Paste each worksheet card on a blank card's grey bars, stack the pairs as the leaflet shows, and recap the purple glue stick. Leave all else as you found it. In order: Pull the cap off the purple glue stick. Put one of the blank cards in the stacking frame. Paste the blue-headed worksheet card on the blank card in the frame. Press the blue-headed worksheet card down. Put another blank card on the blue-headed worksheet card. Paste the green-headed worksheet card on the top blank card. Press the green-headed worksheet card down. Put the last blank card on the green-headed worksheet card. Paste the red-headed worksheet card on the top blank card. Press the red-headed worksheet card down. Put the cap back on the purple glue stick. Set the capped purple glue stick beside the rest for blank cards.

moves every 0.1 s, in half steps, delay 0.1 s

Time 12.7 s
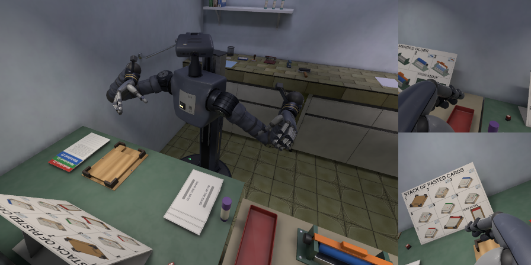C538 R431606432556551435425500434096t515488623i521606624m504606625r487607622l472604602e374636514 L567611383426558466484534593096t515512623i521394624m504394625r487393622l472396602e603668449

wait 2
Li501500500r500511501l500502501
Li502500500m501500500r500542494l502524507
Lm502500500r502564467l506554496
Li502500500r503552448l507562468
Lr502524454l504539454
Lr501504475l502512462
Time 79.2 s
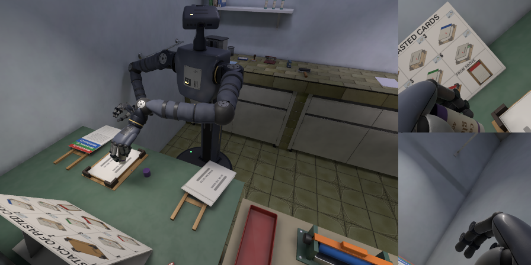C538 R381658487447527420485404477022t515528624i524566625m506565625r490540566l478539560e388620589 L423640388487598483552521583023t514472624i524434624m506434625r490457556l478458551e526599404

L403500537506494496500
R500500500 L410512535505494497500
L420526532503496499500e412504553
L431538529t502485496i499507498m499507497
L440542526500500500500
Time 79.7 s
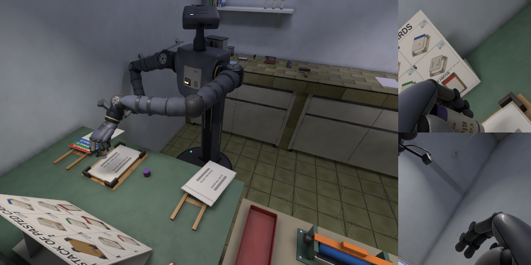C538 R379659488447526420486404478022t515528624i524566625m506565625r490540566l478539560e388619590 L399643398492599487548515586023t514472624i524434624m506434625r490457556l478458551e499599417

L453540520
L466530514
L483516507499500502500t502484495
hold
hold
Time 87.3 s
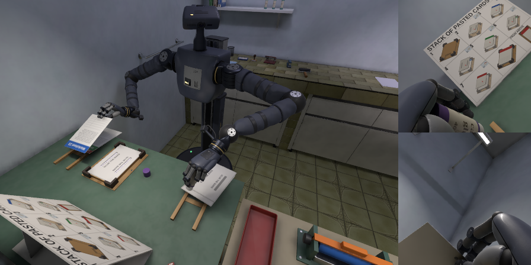C538 R377638456445512417495401489000t514542624i524554625m504553626r490543556l478542551e385629571 L498643358469590469563544564023t515472624i524434625m506434625r490457556l478458551e600596421

hold
hold
R517502487501498503500
R539504473502498507500
R561508457501498509500
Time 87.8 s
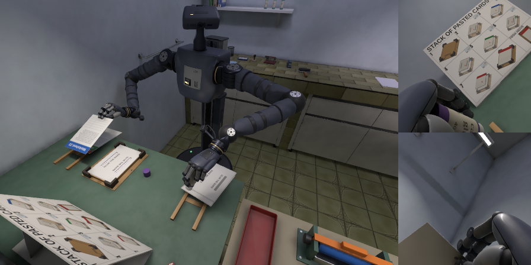C538 R379638454445512417496401489000t514542624i524554625m504553626r490543556l478542551e385630571 L497643359469590469563544564023t515472624i524434625m506434625r490457556l478458551e600596421

R576512445501498511500 Lt501488497i499506499m500505499
R584512440501498511500e521546431
R586512438502498513500
R586510438502498513500
R583512442501498511500 Lt501490497i499505498m500504498
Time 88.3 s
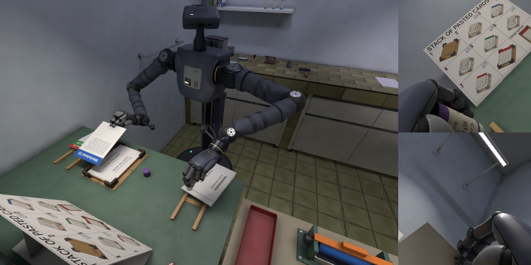C538 R400641439445507417507401487000t514542624i524554625m504553626r490543556l478542551e390642555 L497643359469590469563544564023t515472624i524434625m506433625r490457556l478458551e600596421

R567516453501498509500 Lt501491498
R547524467502498507500
R527532482501498504500 Lt501489498
R513536492499498502500e511508485 Lt501486496i499507498m500505498
R504530499t501517493m501488494e506504489 Lt501485496m500506498
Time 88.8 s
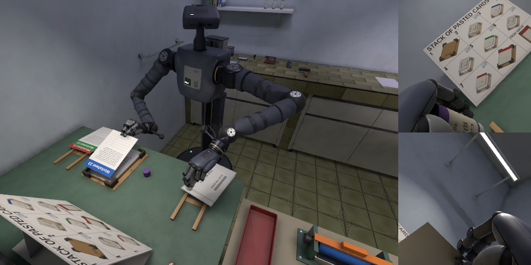C538 R414647429446504416514402487000t514542624i524554625m504553626r490543556l478542551e399651542 L497643359469590469563544564023t515472625i523434625m506434625r490457556l478458551e600596421

R502522501497500501500 Lt501486496
R502520501
R502518501
R504516499497500501500t501518493m498490494
R509514499495500503500
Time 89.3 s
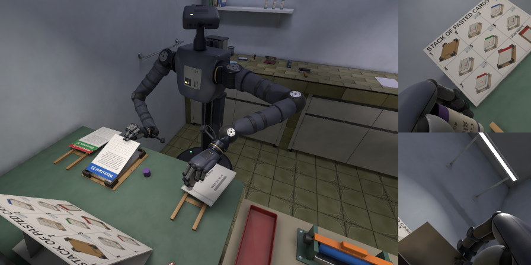C538 R415653429446502416515402488000t515542624i524554625m508553626r490543556l478542551e400652541 L497643359469590469563544564023t515472624i524434625m506434625r490457556l478458551e600596421

R507510498
R503506499
R502510501496502494500
R501518503491502489500
R501520503489502488500
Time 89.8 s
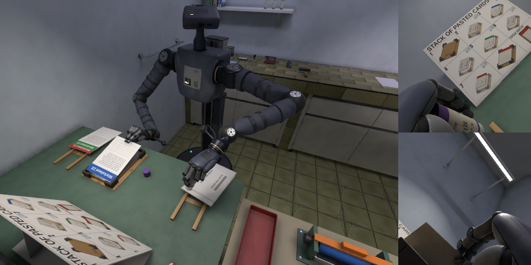C538 R416656429445499416513401492000t515542624i524554625m508553625r490543556l478542551e403654539 L497643359469590469563544564023t515472624i524434625m506434625r490457556l478458551e600596421

R499518502493504489500
R498514499501504490500
R496508499511502491500
R494504498515500492500
R494504498517500493500
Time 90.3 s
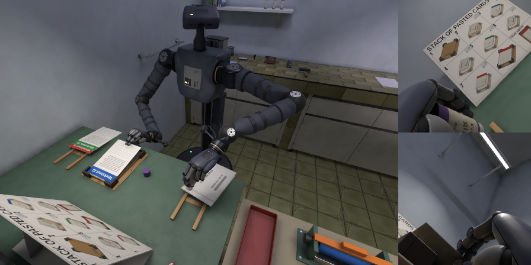C538 R415660429444506418503400491000t515542624i524554625m508553625r490543556l478542551e406657538 L497643359469590469563544564023t515472624i524434625m506434625r490457556l478458551e600596421

R496504499
hold
hold
hold
R499500497509500492500t501514495i499494498m498492496
R497498497518500483500t500505499i500498500m499497499
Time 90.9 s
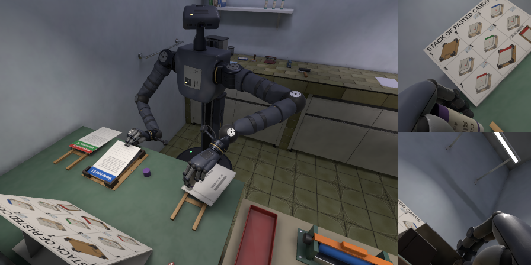C538 R415661428444512418501401485000t515542624i524554625m508553625r490543556l478542551e405656540 L497643359469590469563544564023t515472624i524434625m506434625r490457556l478458551e600596421

R497498497520502477500t500499500i500501500m500501500
R496500494522502478500t500498500i500502500m501502500
R496500492522502478500t500497500i500504500m501504500e490494503
R496500492522502478500t500497499i500505500m501505500
R496498494522502480500t500494499i500506500m499507500r500498504l500498504
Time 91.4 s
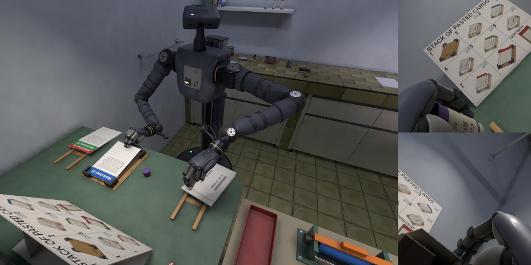C538 R414662427448537423482407467002t515538625i524556625m508555625r490543556l478542551e404655542 L497643359469590469563544564023t515472624i524434625m506434625r490457556l478458551e600596421

R498498499519500481500i500503500r500499504l500499503
R504498508510500489500m498503500r500498507l501498506
R510500514r500500504
R513502519r500500504l500500503
R513502519r500500502l500500502
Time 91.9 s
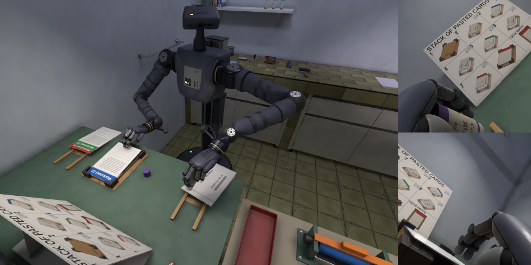C538 R415663428453553429471415456013t515533624i524560625m507561625r490541562l479539557e403655543 L497643359469590469563544564023t515472624i524434625m506434625r490457556l478458551e600596421

R511506517r500500502l500500502
R510506514
R511494517r500499501
R506478515503500499500r500499501e490490505
R479470493508500494500
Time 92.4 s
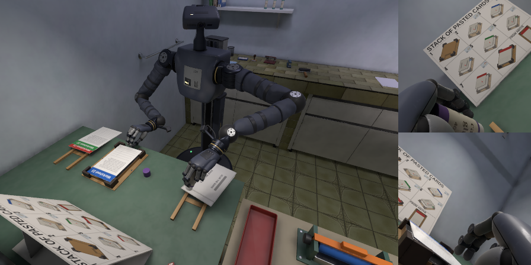C538 R418663433453553429471415456013t515533624i524560625m506561625r490541565l478539559e404656546 L497643358469590469563544564023t515472624i524434625m506434625r490457556l478458551e600596421

R448472467513500492500r500500501
R429484453518500489500
R426494450519500487500e465462471
R439498460515500488500
R457498473511500491500 Lm501505499
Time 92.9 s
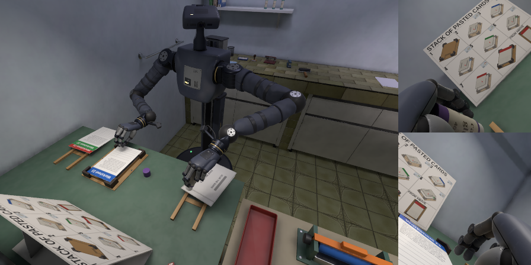C538 R405658425458565437464424446013t515532624i524560625m506561625r490540566l478539559e397648541 L497643358469590469563544564023t515472624i524434625m506434625r490457556l478458551e600596421

R479500487
R493498496
hold
Lt500490497i499505499m500505498
R503500499500498500500 Lt500492498i499504499m500503499
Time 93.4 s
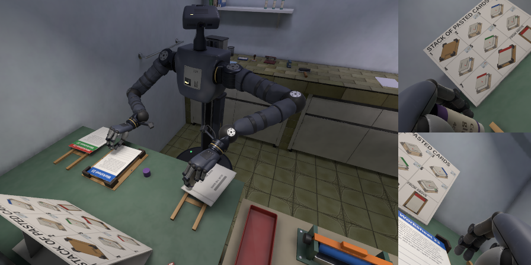C538 R399658421460570440461428442013t515532624i524560625m506561625r490540566l478539559e394646539 L497643359469590469563544564023t515472624i524434625m507433625r490457556l478458551e600596421

R515498492503494499500
R534496482507488498500
R555492470510482497500e498488468 Lt501491498m500504499
R568490462512476496500e498482457
R578488457513472494500e500480449
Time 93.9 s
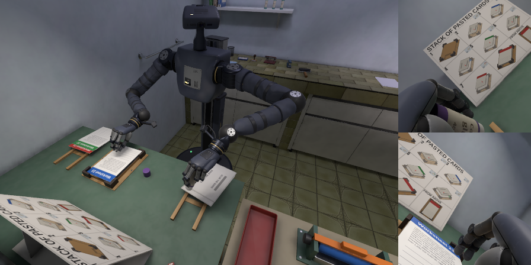C538 R408657416468573440467432435013t515532624i524560625m506561625r490540566l478539559e394644535 L497643359469590469563544564024t514472624i524434625m507433625r490457556l478458551e600596421

R581488456513472494500e503480446
R573490459513474494500
R563494464513476494500
R542508476508484496500
R523524489503492499500
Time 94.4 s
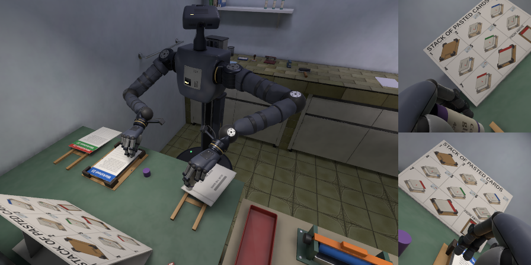C538 R428656405486581444481442421013t515532624i524560625m506561625r490540566l478539559e396639521 L497643358469590469563544564024t514472624i524434625m507433625r490457556l478458551e600596421

R510534497501496498500
R502530501
R495518503
R490506505
R487500506
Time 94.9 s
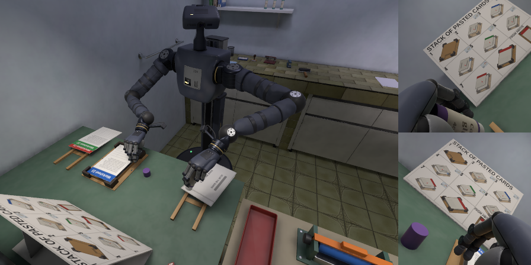C538 R429662405488582444482442420013t515532624i524560625m506561625r490540566l478539559e398642521 L497643359469590469563544564024t514472624i524434625m507433625r490457556l478458551e600596421

R489500507e490490505
R492500504e491490501
R498496499e496496499
R505490497
R510478497
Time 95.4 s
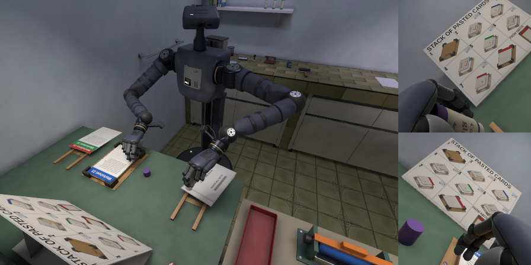C538 R427662406488582444482442420013t515532624i524560625m506561625r490540566l478539559e396640522 L497643359469590469563544564024t514472624i524434625m507433625r490457556l478458551e600596421

R508462496 Lt502491498
R497454501499502502500
R471472518495510503500
R442498535490522503500e490512541
R423514546487528506500
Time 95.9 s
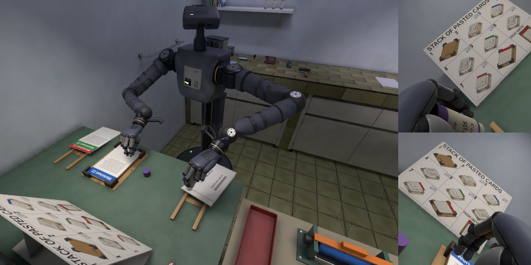C538 R424654407484580443479440423013t515532624i524560625m506561625r490540566l478539559e395638522 L497643358469590469563544564024t515472624i524434625m506433625r490457556l478458551e600596421

R418516548485530508500
R421516547485530506500
R429514541487528506500e500516544
R445510532490522505500
R461508521492514504500
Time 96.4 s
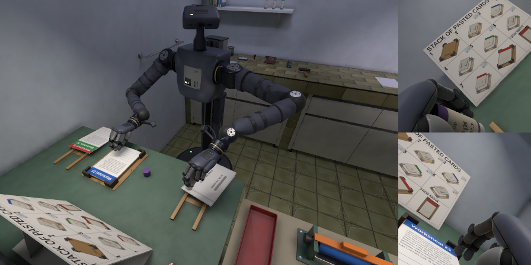C538 R403658419464571440464430438013t515532624i524560625m506561625r490540566l478539559e394644536 L497643359469590469563544564024t515472624i524434625m506433625r490457556l478458551e600596421

R479504512497508503500
hold
R500500500
hold
R500504500
R499516496
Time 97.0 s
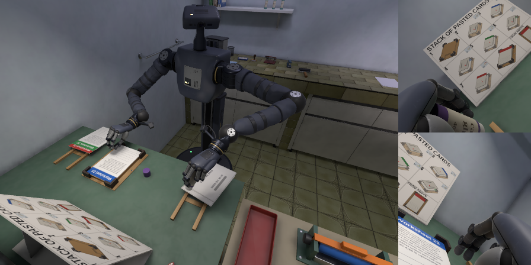C538 R399658422460569440462428442013t515532624i524560625m506561625r490540566l478539559e394645539 L497643359469590469563544564024t515472624i524434625m506433625r490457556l478458551e600596421

R497530490
R492530480
R487522470
R483512463t500499501
R479508455501500498500t500496502e504492463
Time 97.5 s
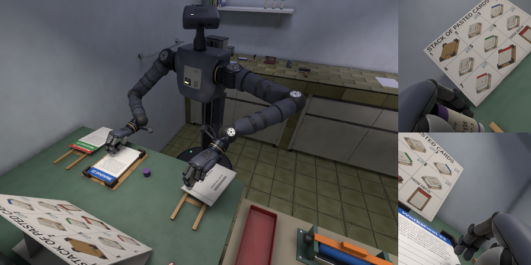C538 R398664417460569440462428442010t515536623i524560625m506561625r490540566l478539559e397647536 L497643359469590469563544564024t515472624i524434625m506433625r490457556l478458551e600596421

R477506450e503490459
R475506449t499492502e507492460
R477506450500500500500t499491502e510492459
R483506452t499490502
R503506453t500489503
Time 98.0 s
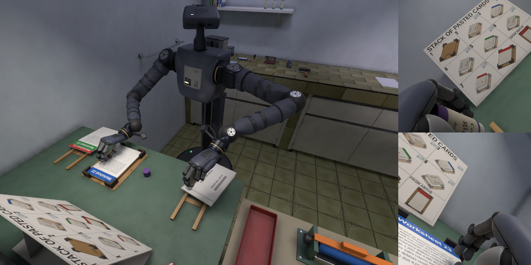C538 R392664405460569440462428442008t515538623i524560625m506561625r490540566l478539559e398645526 L497643359469590469563544564024t515472624i524434625m506433625r490457556l478458551e600596421

R530506455t500489503
R551506460t501488503
R564508467t502488503e534508461
R568510474t503487502e536508464
R567510483t503486503e533510471
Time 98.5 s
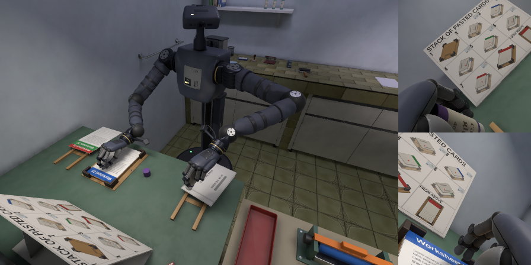C538 R400664394460569440462428442010t513536624i524560625m506561625r490540566l478539559e405646515 L497643359469590469563544564024t515472624i524434625m506433625r490457556l478458551e600596421

R553510505t504486503 Lt500491498i500504499m499504498
R540510531t504485503
R529510546
R525510551t502484502
R522510552t500483502 Lt501490498
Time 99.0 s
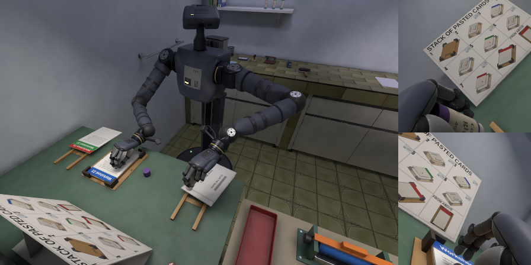C538 R413663397460569439462428443010t517536624i524560625m506561625r490540566l478539559e409649515 L497643359469590469563544564023t515472624i524434625m506433625r490457556l478458551e600596421

R522510552t498483502e490512535
R521506549t497483503e489508532 L500500500t501489497i499505499m500505498
R520498547t496483503e490506528
R515470537t496484503
R510446527502502501500t496481501i500505500m500504500
